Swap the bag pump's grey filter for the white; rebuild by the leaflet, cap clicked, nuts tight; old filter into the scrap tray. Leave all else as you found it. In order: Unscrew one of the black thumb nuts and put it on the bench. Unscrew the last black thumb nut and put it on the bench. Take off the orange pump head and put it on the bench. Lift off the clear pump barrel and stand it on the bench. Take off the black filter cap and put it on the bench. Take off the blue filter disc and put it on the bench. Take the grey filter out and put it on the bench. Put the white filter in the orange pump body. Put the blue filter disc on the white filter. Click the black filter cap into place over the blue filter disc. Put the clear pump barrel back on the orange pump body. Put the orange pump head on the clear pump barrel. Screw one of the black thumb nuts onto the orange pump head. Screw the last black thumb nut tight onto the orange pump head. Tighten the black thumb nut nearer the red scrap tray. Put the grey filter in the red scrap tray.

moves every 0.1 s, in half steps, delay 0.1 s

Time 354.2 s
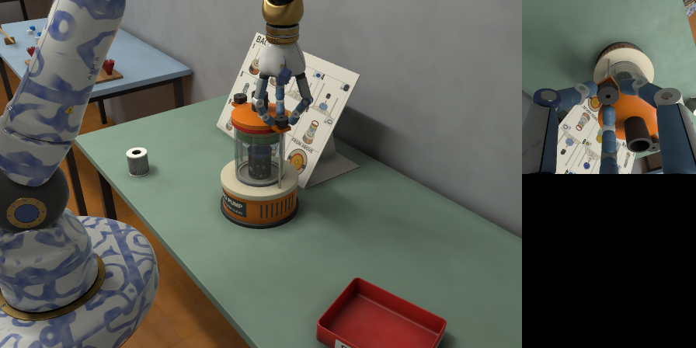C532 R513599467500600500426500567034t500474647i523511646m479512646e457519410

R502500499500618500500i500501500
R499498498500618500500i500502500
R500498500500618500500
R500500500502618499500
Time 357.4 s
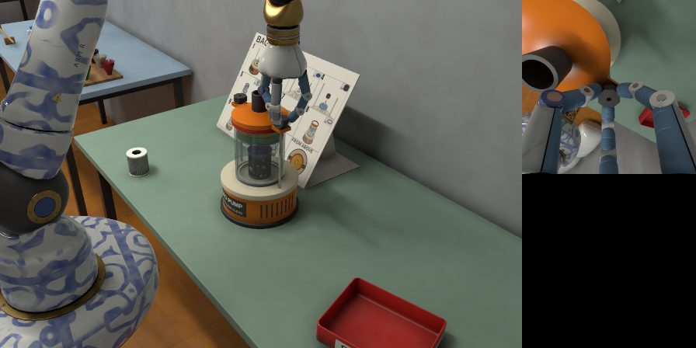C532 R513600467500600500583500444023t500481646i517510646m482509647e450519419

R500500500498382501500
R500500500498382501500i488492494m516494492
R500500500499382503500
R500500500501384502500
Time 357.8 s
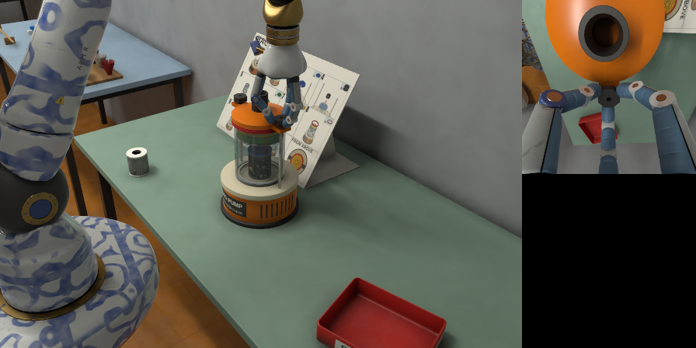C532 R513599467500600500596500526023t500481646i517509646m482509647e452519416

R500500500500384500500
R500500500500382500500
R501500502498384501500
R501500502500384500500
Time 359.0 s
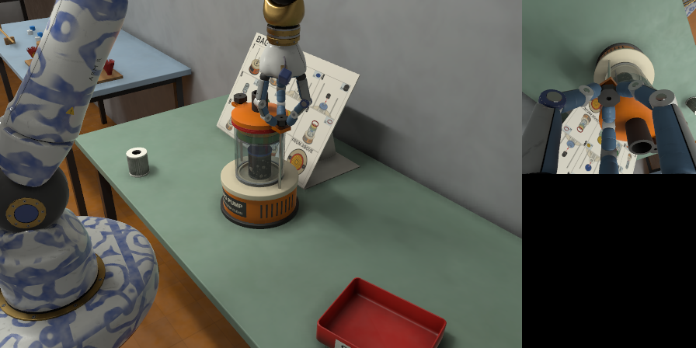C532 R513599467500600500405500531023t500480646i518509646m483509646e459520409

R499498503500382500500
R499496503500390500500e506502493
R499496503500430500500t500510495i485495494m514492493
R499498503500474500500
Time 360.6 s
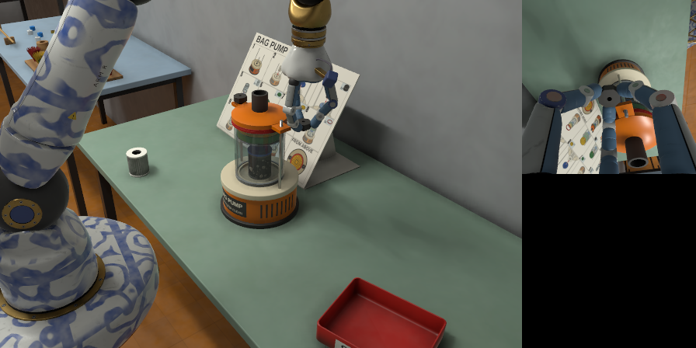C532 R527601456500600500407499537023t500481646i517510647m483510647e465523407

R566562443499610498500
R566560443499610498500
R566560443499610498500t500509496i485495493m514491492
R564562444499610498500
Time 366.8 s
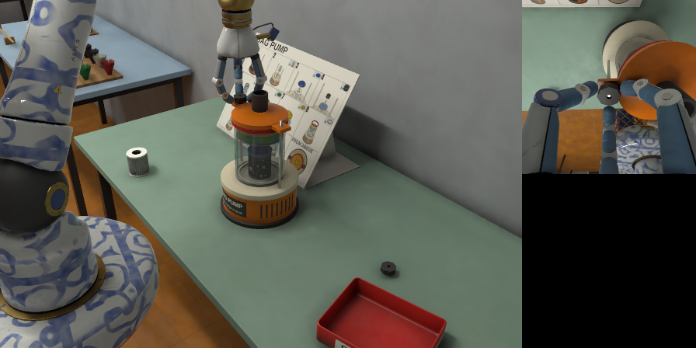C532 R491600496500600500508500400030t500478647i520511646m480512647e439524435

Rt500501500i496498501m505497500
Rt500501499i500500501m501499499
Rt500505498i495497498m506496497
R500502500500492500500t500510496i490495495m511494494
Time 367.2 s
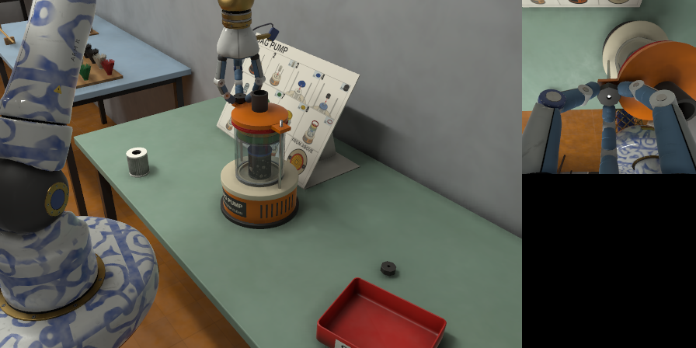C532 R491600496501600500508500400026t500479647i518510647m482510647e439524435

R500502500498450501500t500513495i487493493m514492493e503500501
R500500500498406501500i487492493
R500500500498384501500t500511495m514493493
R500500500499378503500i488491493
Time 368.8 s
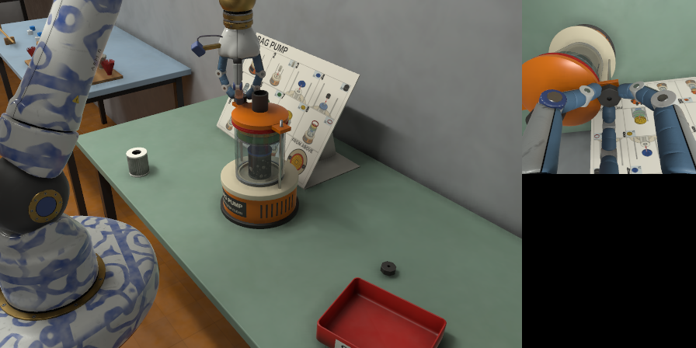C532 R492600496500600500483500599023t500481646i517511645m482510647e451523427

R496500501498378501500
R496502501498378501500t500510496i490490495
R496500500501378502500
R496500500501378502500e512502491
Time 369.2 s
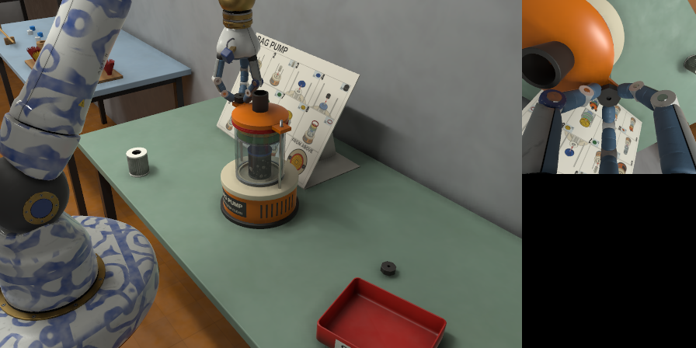C532 R492600496500600500413500549024t500480647i517510646m483509646e455524425

R496502500498378501500
R497502499498378501500
R497502499500376500500
R497500499500386500500t500509496i491494495m510496495
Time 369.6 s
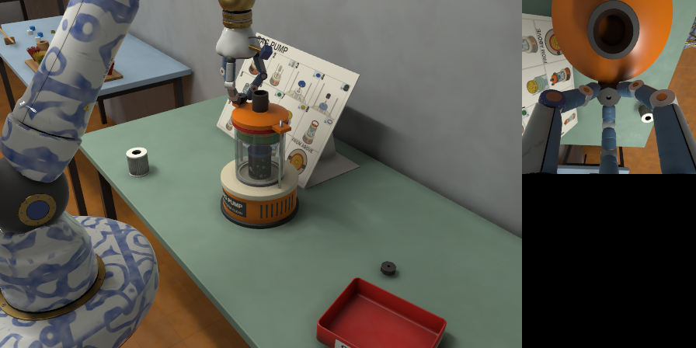C532 R491600496500600500407500463023t500480647i518509646m484509646e458525423

R498500501500422500500t500503499i497498499m503498499
R500498500500472500500t500499500i500501500m499500500
R500498500501538502500t500498500i501500500m498500500
R500498500501592502500t500498500i501500500m498501500
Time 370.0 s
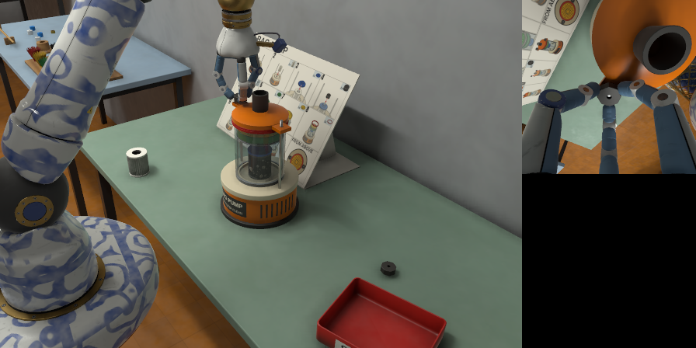C532 R491600496500600500418500443027t500478647i520510647m483510646e459525422

R500498500500616500500t500498500i501501500m498501500
R499498498500620500500t500496500i502502500m496502500
R499500498500620500500i502502499
R500500500500622500500t500498500i501502500m497502500
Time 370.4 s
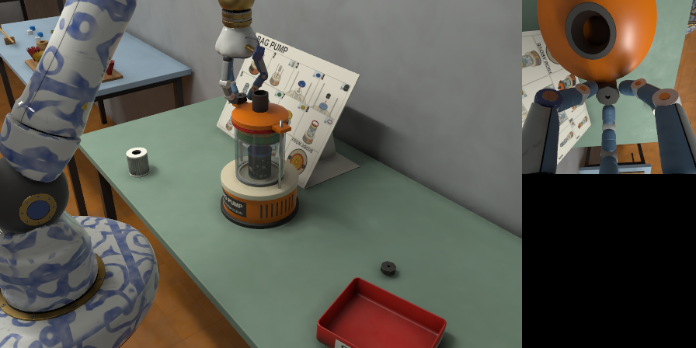C532 R491600496500600500403500525033t500474647i522511646m479511646e455524424

R500500500500620500500
R500500500500620500500i500501500
R500500500500620500500
R500500500500620500500
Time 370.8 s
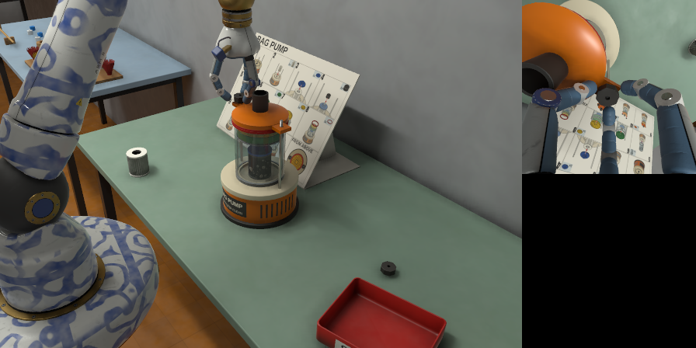C532 R491599496500600500457500590035t500474647i522512646m478513647e452523426

R500500500502620499500
R502500499502620499500
R501498497502620499500
R500500500500620500500
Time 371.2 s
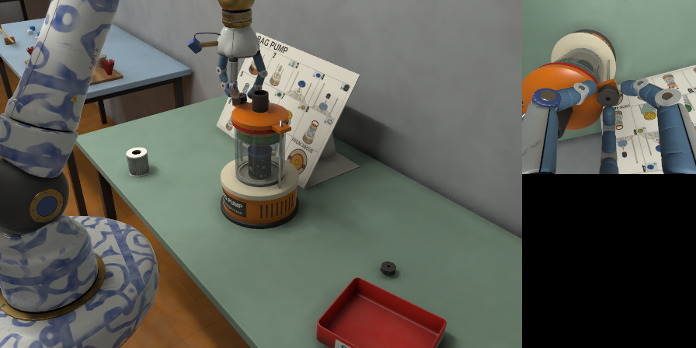C532 R491600496500600500543500590035t500474647i522512646m478513647e449523428

R500500500500620500500
R500500500502620499500
R499498498502620499500
R499498498502620499500
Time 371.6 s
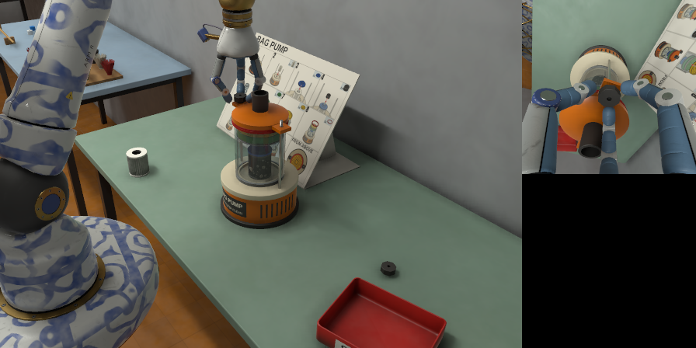C532 R491599496500600500597500525035t500474647i522512646m478513647e445523430

R500500500502620499500
R500500500502620499500t500504499i498499500m502499500
R500502500502620499500t500506499i496498500m504498500
R500504500502612499500
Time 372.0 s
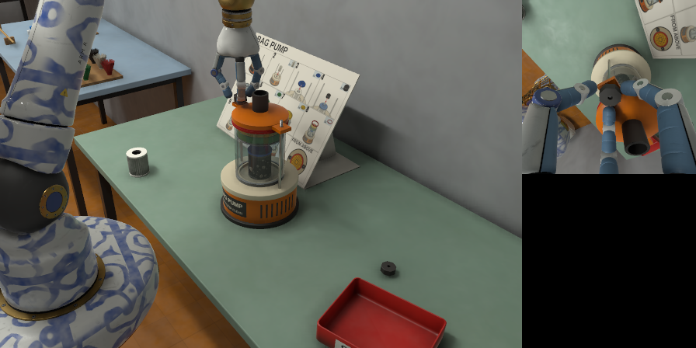C532 R491600496500600500581500441031t500477646i521512646m479512647e442523432

R502504499500570500500t500504500i496498500m504497500
R500502500500528500500t500504500i501501500m504497500
R500500500t500499500m504497500
Rt500502499i496498498m504498498
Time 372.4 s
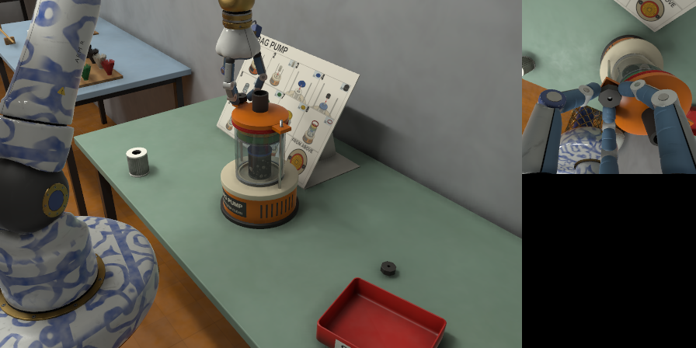C532 R491600496500600500558500419027t500480647i520511647m482510647e441523433

R502500499500490500500t500506497i490495496m508495495
R502500499500450500500t500505498i493496498m505497497
R500500500500408500500t500505498i493496498m507497497
R500498500498386501500t500506498i493494497m509497496
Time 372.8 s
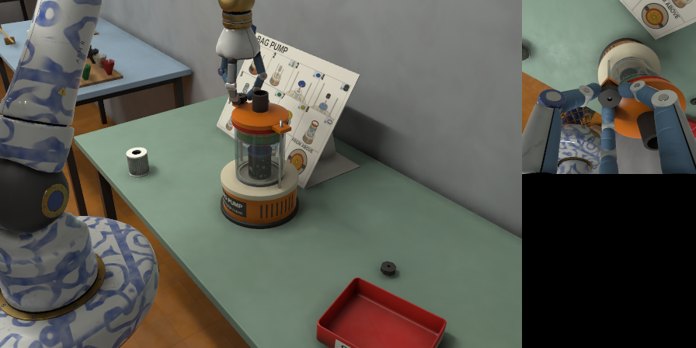C532 R491600496500600500582500443024t500481646i518511646m482509646e443523432

R500498500498382501500t500507497i492493496m511496495
R500500500498380501500t500508496i490492495m512495494
R500500500500380500500t500509496i489491494m514494493
R501500502500380500500
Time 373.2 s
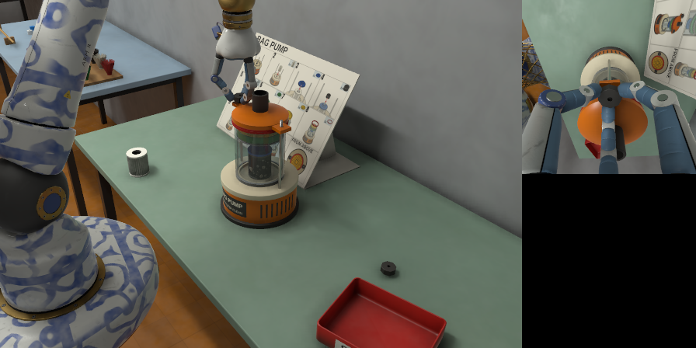C532 R491600495500600500597500526023t500481646i517511646m482509646e446523430

R499498503498380501500
R499500503498380501500
R499500503498380501500e511502496
R498498501498380501500
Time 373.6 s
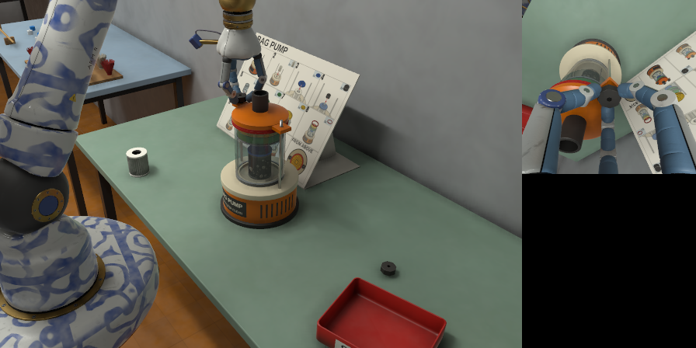C532 R492600495500600500542500591023t500481646i517510646m482508646e449523428

R496500501498382501500
R496500501501382502500
R496500501500380500500t500510496i490491495m515496494
R496500501500380500500
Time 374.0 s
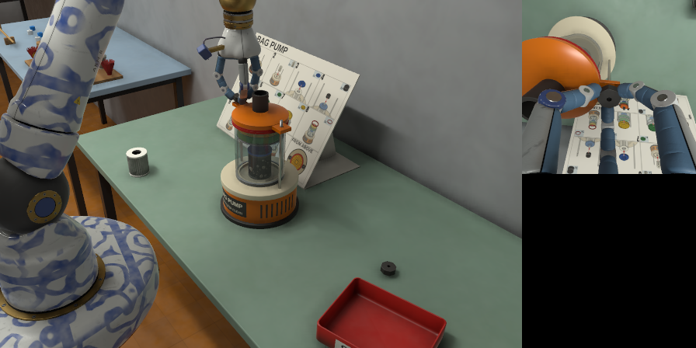C532 R492600496500600500458500591023t500481646i517510646m482508646e452523426

R496500501498380501500
R496500501498380501500
R496500501500382500500
R496500500500380500500
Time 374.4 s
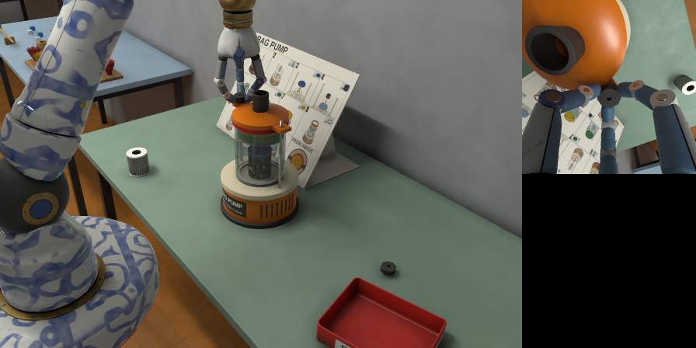C532 R492600496500600500403500526023t500480646i518509646m483508646e456524424

R497500499498380501500
R497500499498380501500
R497500499500388500500t500508497i491494496m510497496
R497498499501424502500t500503499i497498499m503499499
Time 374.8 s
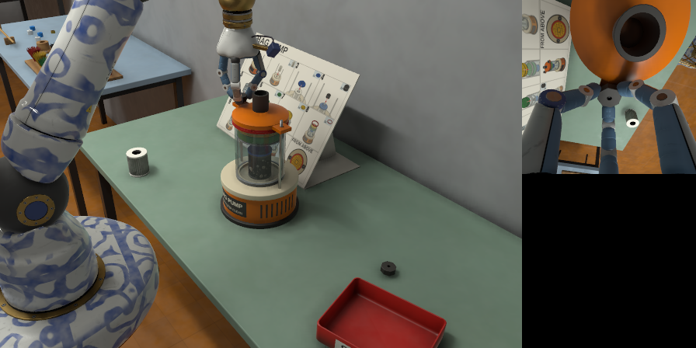C532 R492600496501600500417501444023t500480646i518509646m484509646e460525422

R498498501501474502500t500499500i500501500m499500500
R498498501500538500500t500499500i501501500m499501500
R499496498500590500500t500498500i501501500m498501500
R499498498500616500500t500498500i501501500m498501500
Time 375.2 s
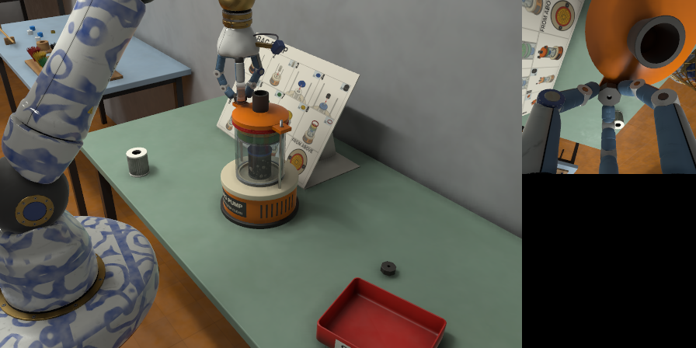C532 R491600496500600500408500460028t500477647i521510647m482509646e459525422

R502498499500620500500t500497499i502502499m496502500
R500498500500620500500
R500500500500620500500m497502500
R500500500500622500500i501501500
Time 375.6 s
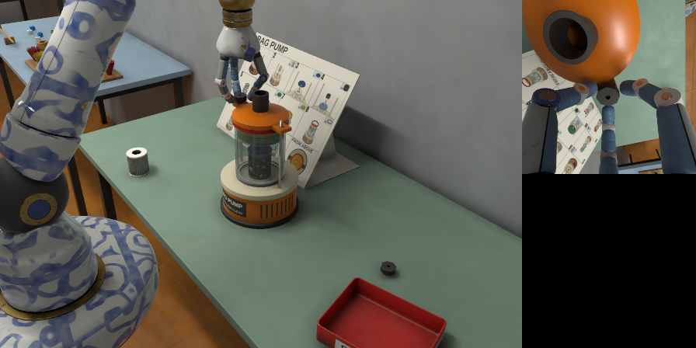C532 R491599496500600500411500545034t500474646i522512646m479511646e455524425

R500500500500622500500m499502500
R500498500500620500500t500500501i500501501
R501498497500620500500
R502498499502620499500
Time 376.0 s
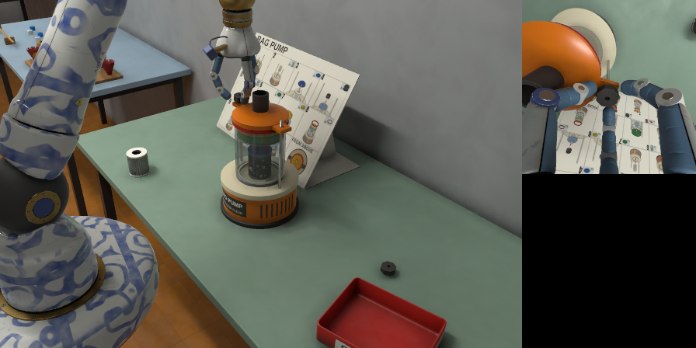C532 R491599496500600500479500598036t500474647i523513647m478513646e452523427

R500500500502620499500
R500500500500620500500
R500500500500618500500
R500500500500620500500
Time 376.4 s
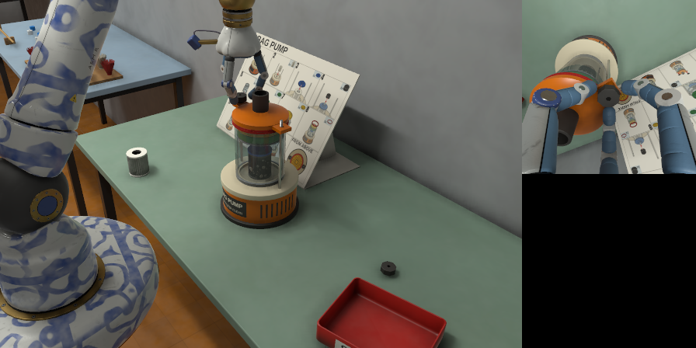C532 R491599496500600500561500579036t500474647i522513647m478513646e448523429

R499498498502622499500
R502500499502622499500
R500500500502620499500
R500500500500620500500
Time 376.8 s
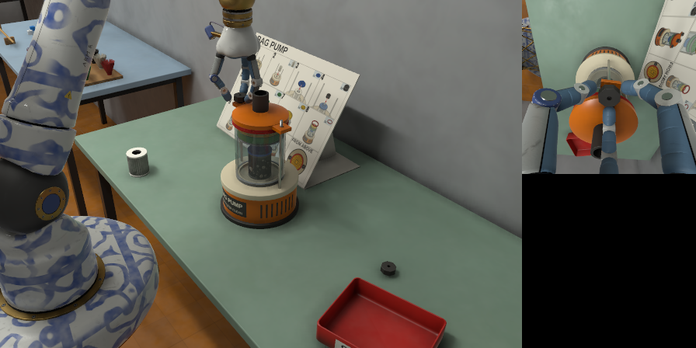C532 R491600496500600500600500503036t500474647i522513647m478513646e445523431

R499498498500620500500t500504500i497498500m502498500
R500502500502620499500t500506500i495497500m504497500
R500504500502612499500t500506500
R500504500500572500500t500506500i495497500m504498500
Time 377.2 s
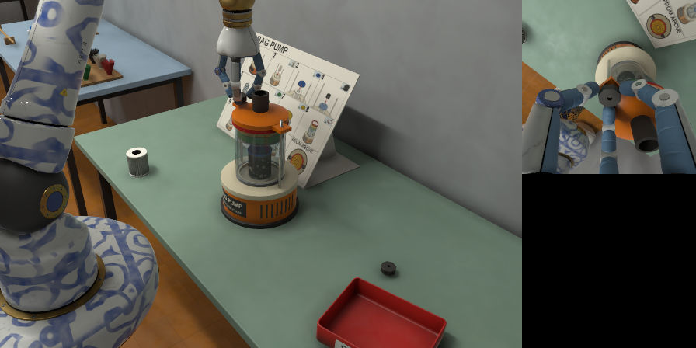C532 R491600496500600500568500426028t500479647i520511647m481511647e442523433

Ri499500500m500501500
Rt500504498i494497497m505497498
Rt500508496i488494494m510493495
R501500497500492500500t500511494i484492491m514490492
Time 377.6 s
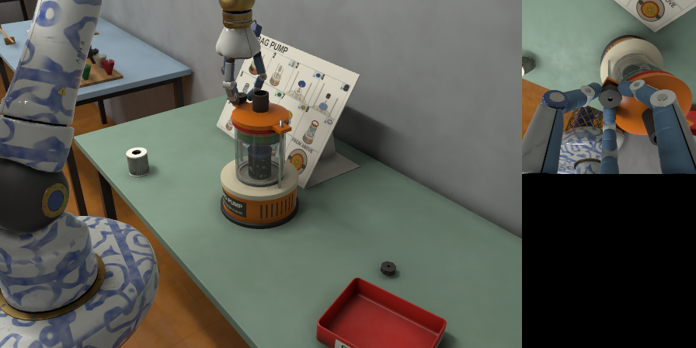C532 R491600496500600500559500419025t500481647i518510647m482511646e442524433

R501500497500452500500i485492493m513492493
R502498499500408500500t500510495e504498494
R500498500500384500500m513494494
R500498500500380500500
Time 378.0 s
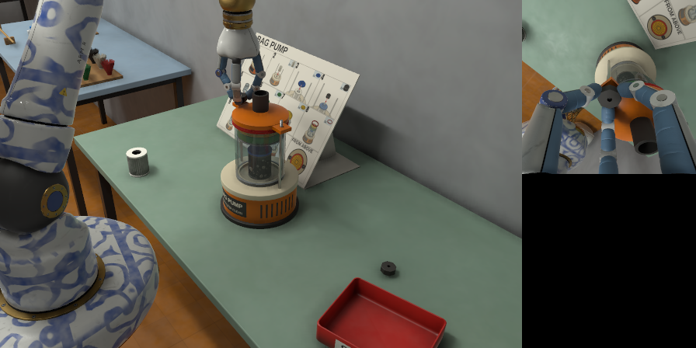C532 R491600496500600500593500462024t500482646i517510646m482509646e443523432

R500498500498382501500
R500500500498380501500
R500500500500380500500i487491493m514495493
R500498500500382500500
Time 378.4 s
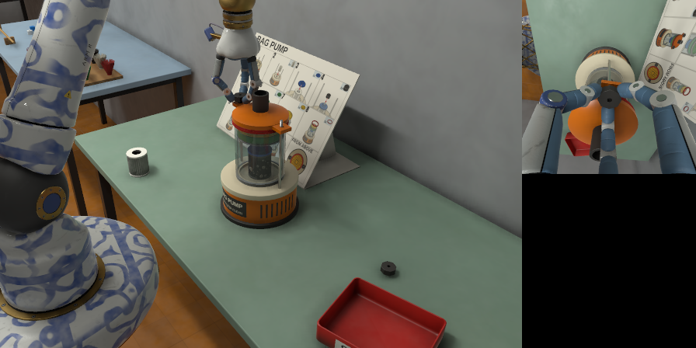C532 R491600496500600500588500547024t500482646i517510646m481509646e446523430

R501500502498382501500
R499500503498380501500
R498500501500380500500
R498500501500380500500
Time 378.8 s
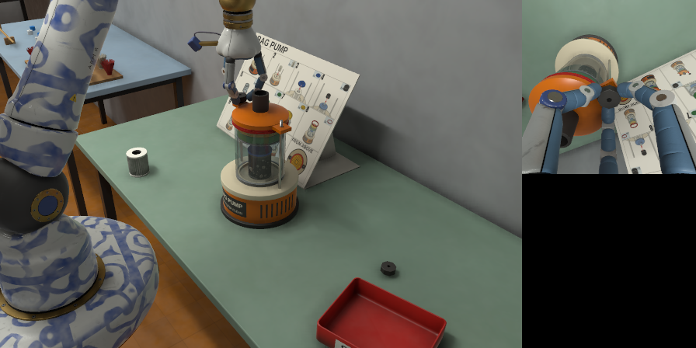C532 R492600495500600500522500598024t500481646i517510646m482509646e450523428

R499500503498382501500
R499500503498380501500i488492494m515496494
R498500501500380500500
R496500501500380500500
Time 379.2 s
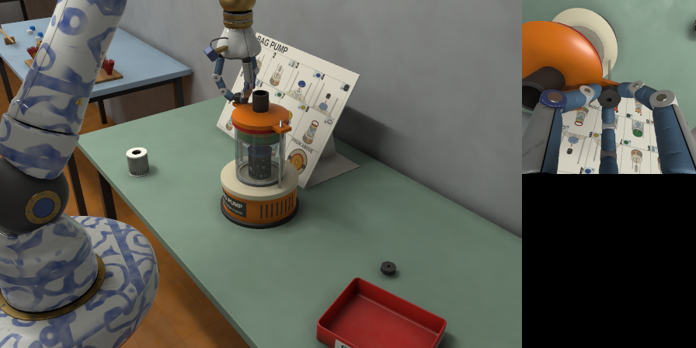C532 R492600495500600500439500580024t500481646i517510646m482510646e453523426

R496500501500380500500
R496500501498380501500
R496500501498380501500
R496500501500380500500
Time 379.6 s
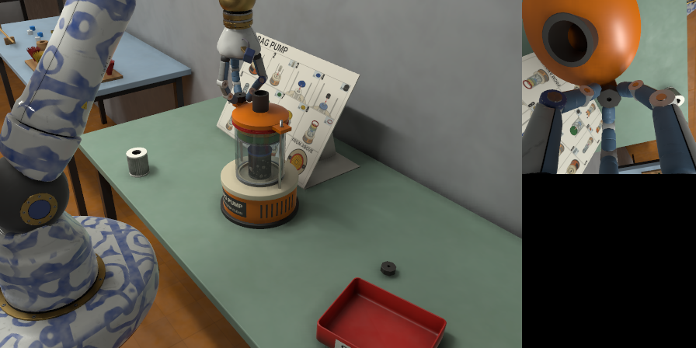C532 R492600496501600500400501505024t500481646i518509646m483510646e457524424

R496500501501380502500
R497500499500388500500t500509496i489495495m509497496
R497498499500426500500t500503499i496498499m503499499
R497496499500472500500t500499500i500501500m499500500
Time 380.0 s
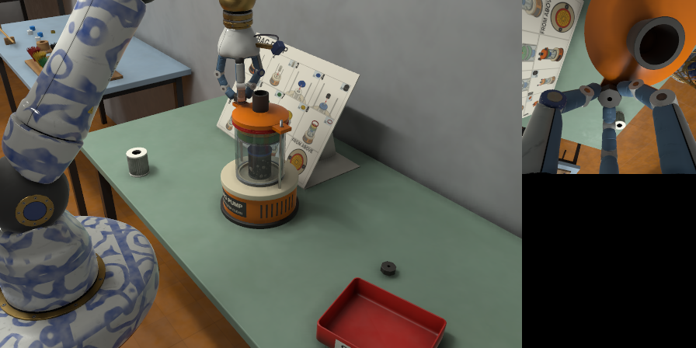C532 R492600496501600500423501436024t500480646i519509647m483510646e460525422

R498496501500538500500t500499500i501501500m499501500
R498498501500592500500t500498500i501501500m498501500
R498498501500616500500i501501500m498501500
R499498498500620500500t500497499i502502499m497502500
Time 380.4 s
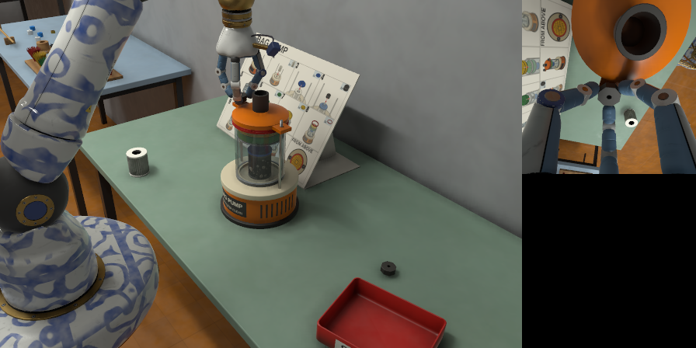C532 R491600496500600500402500481030t500477647i521510647m481511646e458525423

R499498498500620500500i503502499m498501500
R500500500500622500500i502501500
R502500499500620500500
R502498499502620499500
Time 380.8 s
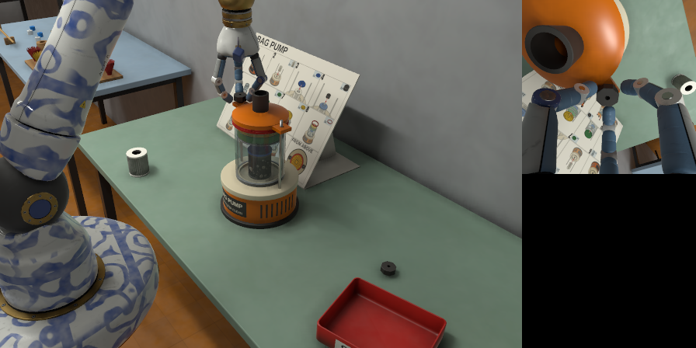C532 R491599496500600499423501564034t500475646i523512647m479512646e454524425

R500498500502620499500i499501500m499501500
R500500500500620500500
R500500500500620500500
R500500500502622499500t500499501
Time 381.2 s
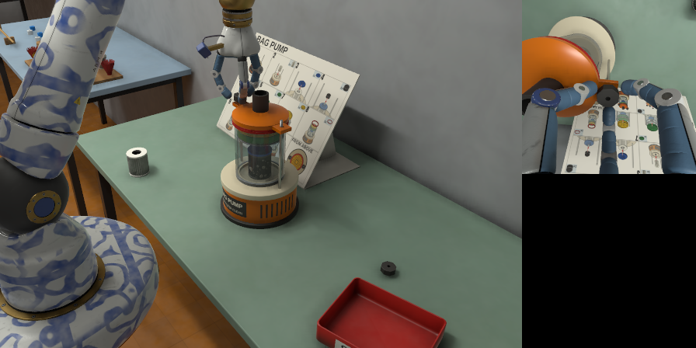C532 R491599496500600499500501600035t500475646i522513647m478513646e451523427

R499498498502622499500
R500498500500620500500
R500500500501620502500
R502500499502620499500
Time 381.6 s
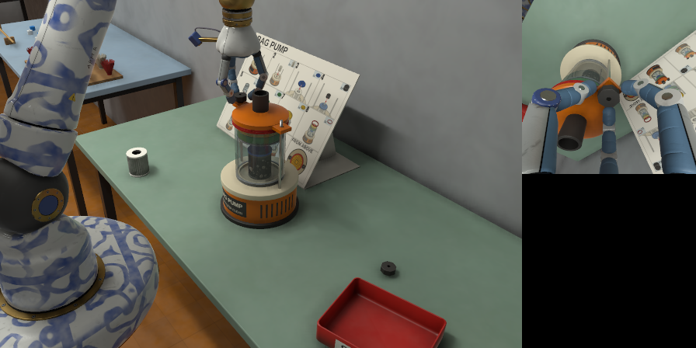C532 R491599496499600500577501564036t500474647i522513647m478513646e448523429

R501498497502620499500
R500498500502620499500
R500500500500620500500
R500500500500620500500t500504500i497499500m501499501
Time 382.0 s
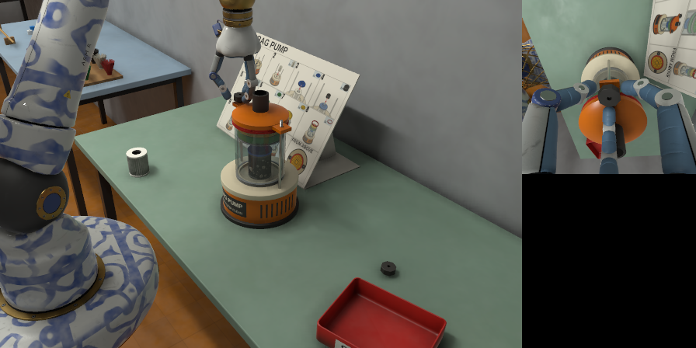C532 R491599496500600500598500481036t500474647i522513647m478513646e445523431

R500502500502620499500t500506500i495497500m503498501
R499504498502612499500t500506500
R499502498500570500500t500506500i495497500m505497500
R500500500500526500500t500506500i499500500m505497500
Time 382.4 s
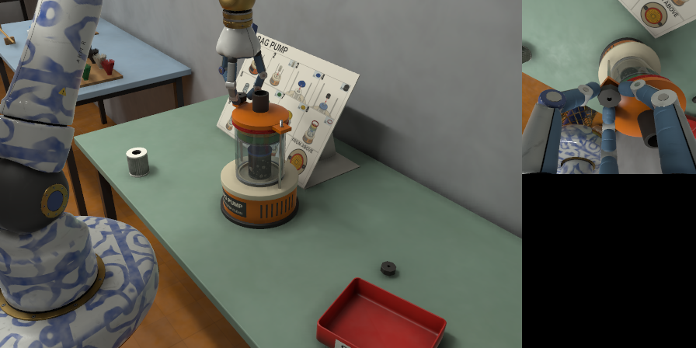C532 R491600496500600500560501420027t500480647i519511647m481511647e442523433

Rt500501499m503498499
Rt500505498i493496497m506496497
R502500499500492500500t500508495i487493494m510494494
R500500500500452500500t500509496
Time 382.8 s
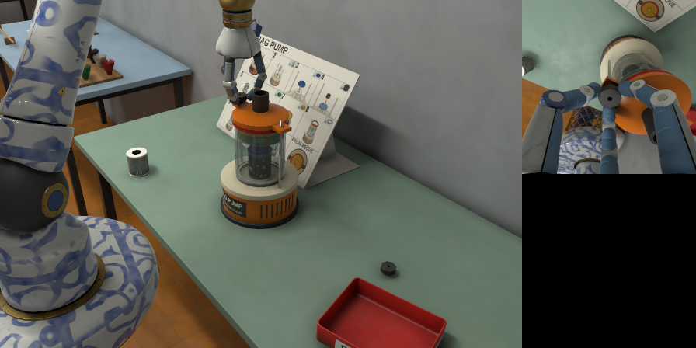C532 R491600496500600500560500420025t500481647i518510647m482510647e442523433

R500500500499408498500i489494495m510495495e505500496
R500500500500384500500t500509496i489493495m512495495
R500498500498380501500t500510496i488492494m513494494
R500500500498382501500t500511495i487490493m515493493
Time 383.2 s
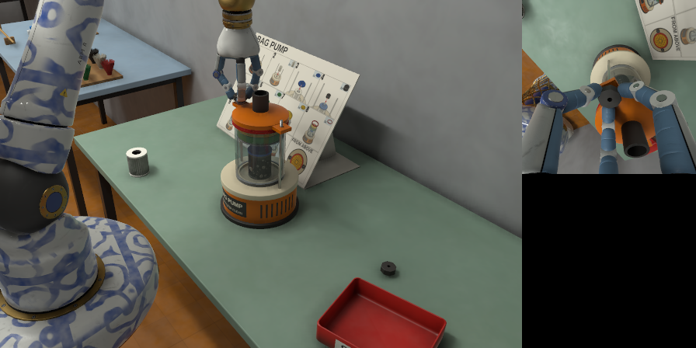C532 R491600496500600500599500483024t500481647i517511647m482510647e444523432

R500500500500382500500
R500500500500380500500
R501500502498380501500m516493493
R499500503498380501500
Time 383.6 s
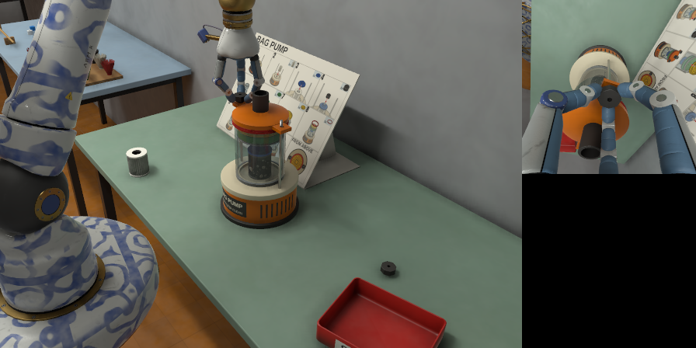C532 R491600496500600500577500564024t500481647i517510647m482509647e447523429

R499500503498382501500
R498500501500380500500
R498500501500380500500
R498500501498380501500
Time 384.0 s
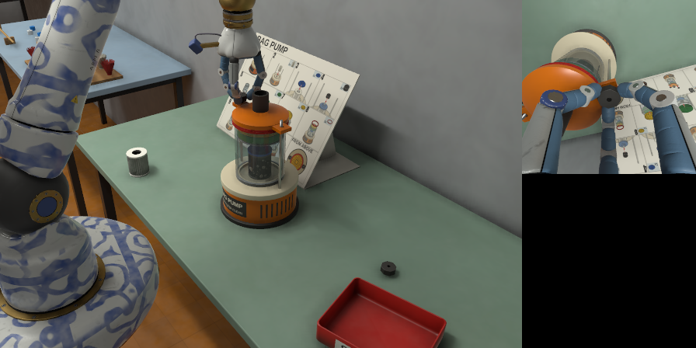C532 R492600495500600500500500600024t500481647i517510647m482509647e451523427

R499500503498380501500
R496500501498380501500
R496500501500382500500t500512495i487490493m515495493
R496500501500380500500
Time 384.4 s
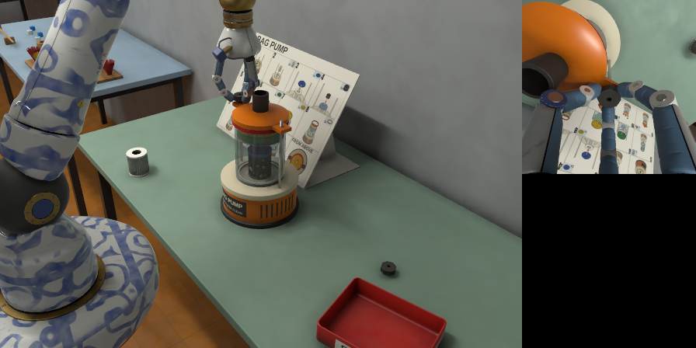C532 R492600496500600500424500565024t500481647i517509646m482509647e454524425

R498500501498380501500
R498500501498380501500
R496500501500380500500
R497498499500382500500
